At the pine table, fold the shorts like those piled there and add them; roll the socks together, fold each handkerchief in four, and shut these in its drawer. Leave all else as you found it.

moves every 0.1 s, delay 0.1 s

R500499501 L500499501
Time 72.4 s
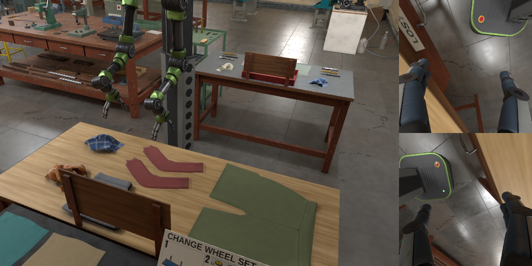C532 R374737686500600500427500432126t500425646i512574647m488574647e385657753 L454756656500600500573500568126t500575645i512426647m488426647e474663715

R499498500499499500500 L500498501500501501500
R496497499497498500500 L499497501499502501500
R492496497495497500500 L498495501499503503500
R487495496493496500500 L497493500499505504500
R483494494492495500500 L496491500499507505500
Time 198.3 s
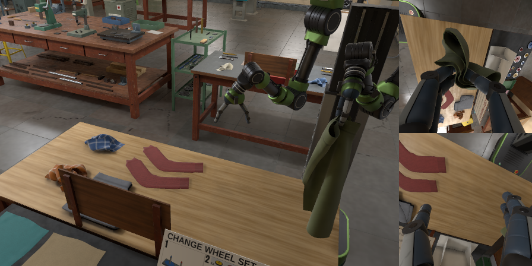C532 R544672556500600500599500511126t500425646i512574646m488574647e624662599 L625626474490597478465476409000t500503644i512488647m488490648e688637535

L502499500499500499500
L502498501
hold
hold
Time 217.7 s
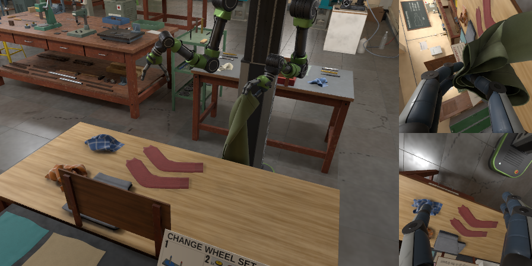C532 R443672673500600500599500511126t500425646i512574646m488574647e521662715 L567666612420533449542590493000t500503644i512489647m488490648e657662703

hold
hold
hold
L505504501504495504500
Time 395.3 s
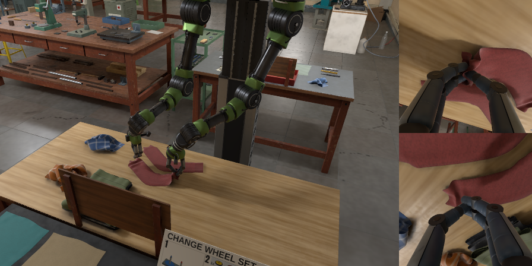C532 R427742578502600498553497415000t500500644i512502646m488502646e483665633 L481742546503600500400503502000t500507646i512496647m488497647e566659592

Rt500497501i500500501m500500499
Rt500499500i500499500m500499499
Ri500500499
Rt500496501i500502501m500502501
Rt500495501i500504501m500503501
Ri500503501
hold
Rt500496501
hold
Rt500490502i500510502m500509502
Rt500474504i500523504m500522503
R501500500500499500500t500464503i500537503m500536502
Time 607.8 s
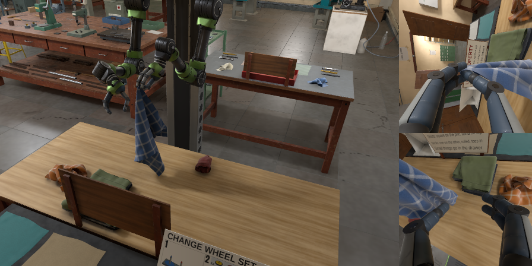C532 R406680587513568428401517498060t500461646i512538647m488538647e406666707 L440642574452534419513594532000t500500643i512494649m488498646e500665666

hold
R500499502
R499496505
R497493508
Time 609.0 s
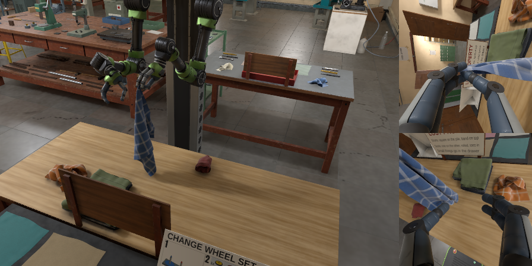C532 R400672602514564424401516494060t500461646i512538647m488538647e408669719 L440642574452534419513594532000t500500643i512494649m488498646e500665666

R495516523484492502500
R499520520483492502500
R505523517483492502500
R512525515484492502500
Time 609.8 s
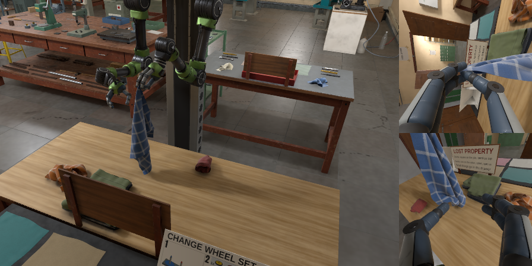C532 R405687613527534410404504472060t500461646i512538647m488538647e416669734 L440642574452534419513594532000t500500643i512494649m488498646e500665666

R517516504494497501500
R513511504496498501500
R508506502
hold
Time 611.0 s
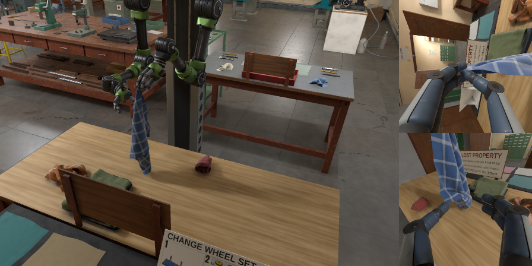C532 R411693615530527409405500469060t500461646i512538647m488538647e417669736 L440642574452534419513594532000t500500643i512494649m488498646e500665666

hold
hold
hold
hold
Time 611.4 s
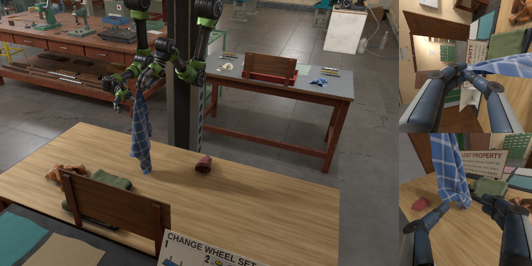C532 R411693615530527409405500469060t500461646i512538647m488538647e417669736 L440642574452534419513594532000t500500643i512494649m488498646e500665666

hold
hold
hold
hold
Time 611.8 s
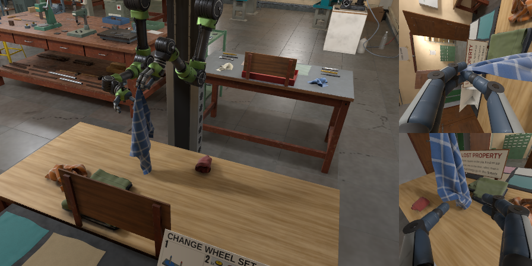C532 R411693615530527409405500469060t500461646i512538647m488538647e417669736 L440642574452534419513594532000t500500643i512494649m488498646e500665666

hold
hold
hold
hold
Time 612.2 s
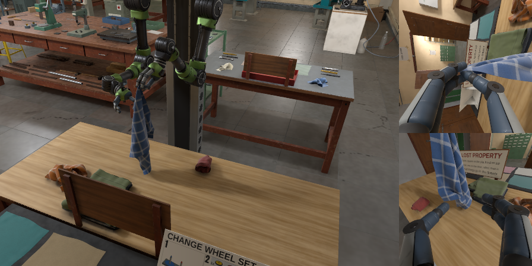C532 R411693615530527409405500469060t500461646i512538647m488538647e417669736 L440642574452534419513594532000t500500643i512494649m488498646e500665666

hold
hold
hold
hold
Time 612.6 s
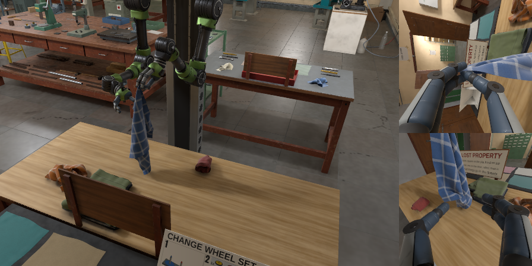C532 R411693615530527409405500469060t500461646i512538647m488538647e417669736 L440642574452534419513594532000t500500643i512494649m488498646e500665666

hold
hold
hold
hold
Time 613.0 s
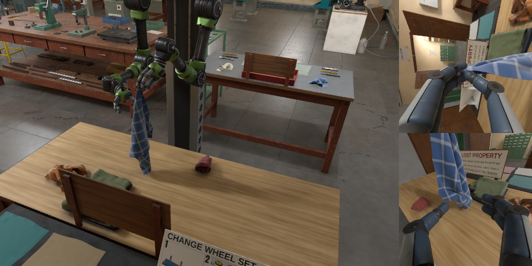C532 R411693615530527409405500469060t500461646i512538647m488538647e417669736 L440642574452534419513594532000t500500643i512494649m488498646e500665666

hold
hold
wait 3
R501500500499500500500t500504500i500496500m500496500 L500499501499499500500
R502501500499501501500m500497500 L500499501499497500500
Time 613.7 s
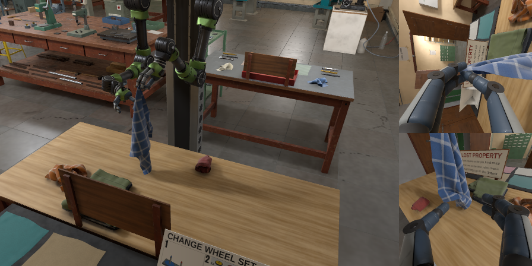C532 R411693614530527409405500469059t500461646i512538647m488538647e417669736 L440642574452534419513594532000t500500643i512494649m488498646e500665666

R503502499498501502500t500514497i500489498m500489498 L499499501498495501500
R503502498498502503500t500503500i500497500m500497500 L499499501497493501500
R504503497498503503500t500513497i500490498m500490498 L498498501496491501500
R505504496497504504500t500496501i500502501m500502501 L498498500495489501500
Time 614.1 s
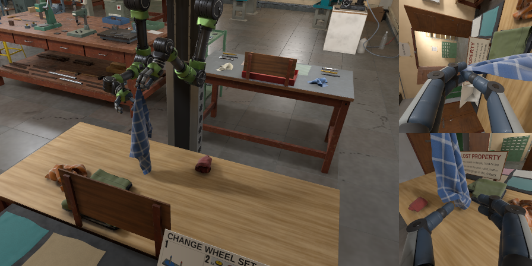C532 R412694613527526407404497471043t500470644i512530646m488530646e417669737 L439642574458531415509595530000t500500643i512494649m488498646e500665668

R506505496497504504500 L497498500494487501500
R506506495496505505500i500505501 L496498500494485501500
R507507494496505505500 L496498500494484501500
R507507494496505506500 L495498500493483501500
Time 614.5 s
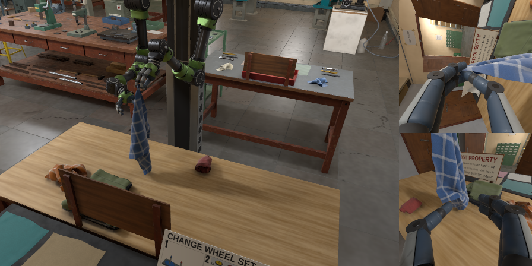C532 R413696611521523405403490476048t500467645i512532647m488532647e417669739 L438641573473525407504597525000t500500643i512494649m488499645e498665670

R507507494496505506500 L496498499493483500500
R507507494496505506500 L496498499493483500500
R507507494496505506500 L496497499493483500500
R507507494496505506500 L496498499493483500500
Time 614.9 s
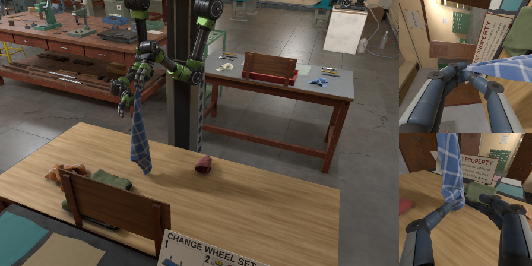C532 R415698608513520403403482483049t500466645i512533647m488532647e417669741 L437641572493517402499599517000t500500643i512495649m488499645e494665670

R507507494496506506500 L496498499493484499500
R507507494496506506500 L495498499493484498500
R508507494496505506500 L495497499493484498500
R507507494496505506500 L496498499493483498500
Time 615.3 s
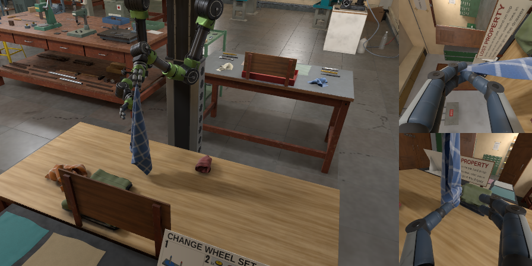C532 R417701606505516401404475491049t500466645i512533647m488532647e416669741 L436640572513508401498600508000t500500643i512495649m488499645e489663669

R507507494496505506500 L496497499494483498500
R507507494496505506500 L496498499494483497500
R508506493496505505500 L496497499494483497500
R507507493496505506500 L496498498495483497500
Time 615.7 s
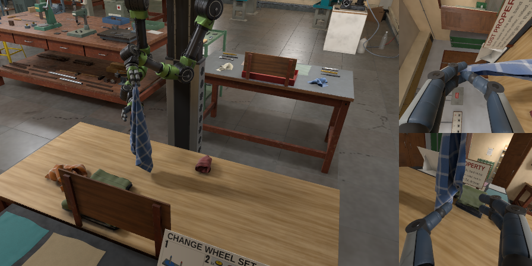C532 R419703603498511401405468498049t500466645i512533647m488532647e415669741 L435639571533500405500600501000t500500643i512495649m488499645e481659667

R507507493496506506500 L496497498495483497500
R507507494496506506500 L496498498496483497500
R508506494496505506500 L496497498497483498500
R507507494496505505500 L496497498498483499500
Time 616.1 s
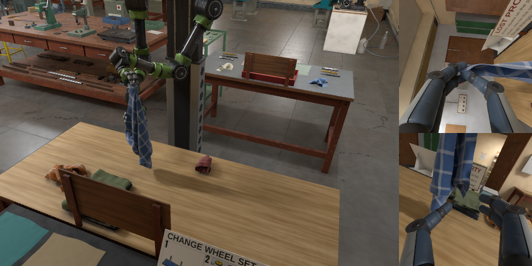C532 R421706601491506401408461506049t500466645i512533647m488532647e414669739 L433639570551494414504600496000t500500643i512495649m488499645e473654662

R507506494497504505500 L497497498499484500500
R506506495497504505500 L497497498500486500500
R505505496498504504500 L498497499500488500500
R505504497498503504500 L499497499500490500500
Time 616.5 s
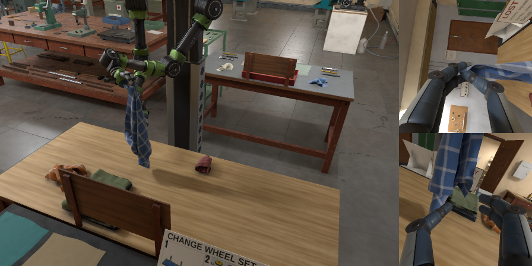C532 R423708598485502401411456512049t500466645i512533647m488532647e414669737 L432638569566493425505600496000t500500643i512495649m488499645e465647657

R504502498498502503500 L500498500500492501500
R503501499 L500498500500494501500
R502501499499501501500
hold
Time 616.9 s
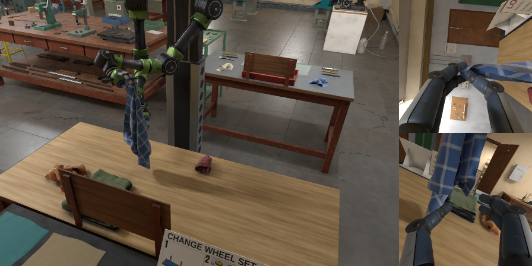C532 R424709598483500401413454515049t500466645i512533647m488532647e413669736 L432637569571493430505600496000t500500643i512495649m488499645e462643655

hold
hold
hold
R501499501
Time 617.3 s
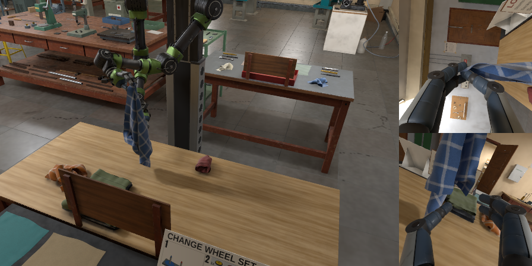C532 R424709597483500401413454515049t500466645i512533647m488532647e413669735 L432638569571494430505600496000t500500643i512495649m488499645e462643655

hold
L502500501
hold
hold
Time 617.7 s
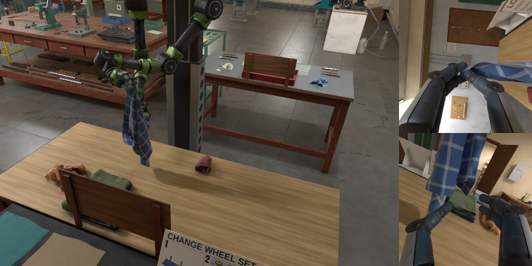C532 R424709597483500401413454515049t500466645i512533647m488532647e413669735 L432638569571494430505600496000t500500643i512495649m488499645e462643655

L502499501
hold
hold
hold
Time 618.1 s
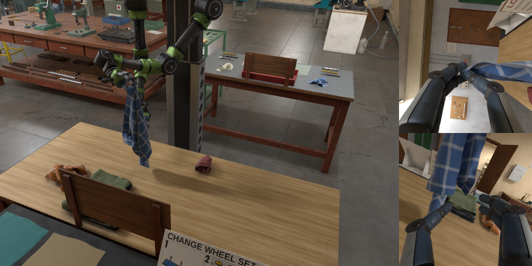C532 R424709597483500401413454515049t500466645i512533647m488532647e413669735 L432638569571494430505600496000t500500643i512495649m488499645e462643655

hold
hold
hold
hold
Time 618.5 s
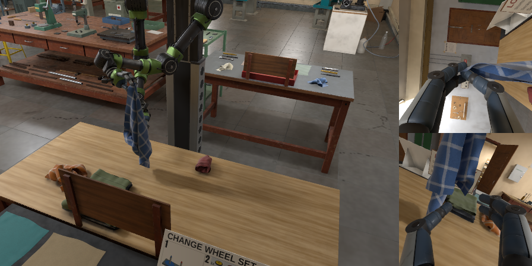C532 R424709597483500401413454515049t500466645i512533647m488532647e413669735 L432638569571494430505600496000t500500643i512495649m488499645e462643655

hold
hold
hold
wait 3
R500499500500499499500t500502500i500497500m500498500 L501499501500501500500
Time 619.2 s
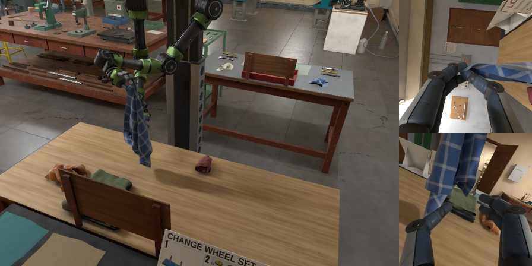C532 R424709597483500401413454515049t500466645i512533647m488532647e413669735 L432638569571494430505600496000t500500643i512495649m488499645e462643655

R499499499500498498500t500504499i500496499m500497499 L502499501500502500500
R497500498500496496500t500502500i500498500m500498500 L502499502500504500500
R495500497500494495500t500505499i500496499m500496499 L503499503500506500500
R494500496500492493500t500499500i500500501m500501500 L502499503500508500500
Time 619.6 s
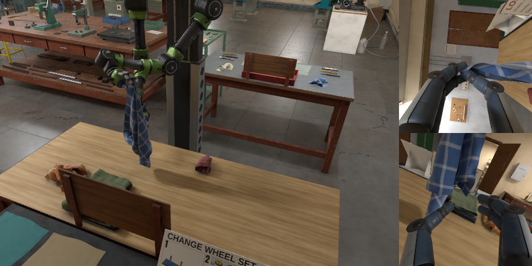C532 R423709597487500401410457511043t500470645i512530646m488530646e414669734 L432638569568494427505600496000t500500643i512495649m488499645e464645656

R493499494500492492500t500499500m500500501 L503499503500509500500
R493500494501491492500t500498501m500501501 L503499503500509500500
R493500494501491492500 L503500504500510500500
R493500494500491492500 L503499504499510500500
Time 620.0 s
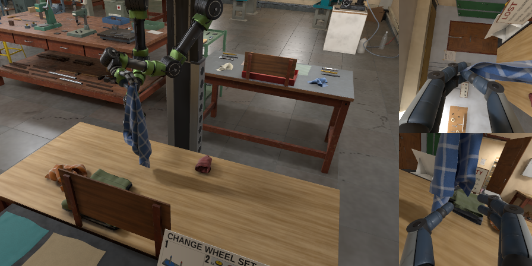C532 R420710595498502400406466501044t500469645i512530647m488530647e414669730 L432638570560494420505600496000t500500643i512495648m488499645e468650659

R492500494500491491500 L503499504499510500500
R492500495500491491500i500500499 L503499503500510500500
R492500494501491491500 L502499503500510500500
R493500494501491492500 L503500503500510500500
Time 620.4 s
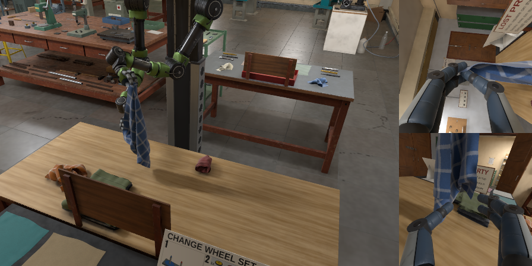C532 R418710592509501400403477491044t500469645i512530646m488530647e412669723 L433638571549494413504600495000t500500643i512495648m488499645e473654663

R493501494500491492500 L503499503499509500500
R493500494500492493500 L503499503499509500500
R494500495500493493500 L503499503500508500500
R495500496500494495500 L502499503500507500500
